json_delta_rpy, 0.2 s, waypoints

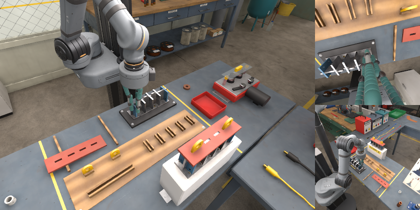R 43 412 71, 0 0 -100, 86 50 0, 16. Base. Camera 304 847 595, -46 -53 -71, -79 61 6

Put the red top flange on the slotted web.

{"arm": {"position": {"x": 0.0, "y": 0.1, "z": 1.5}, "rotation": {"roll": -0.1, "pitch": 0.0, "yaw": 0.1}, "grip": 0.18}, "base": {"forward": -0.2, "left": 0.1, "turn_left": 0.0}}
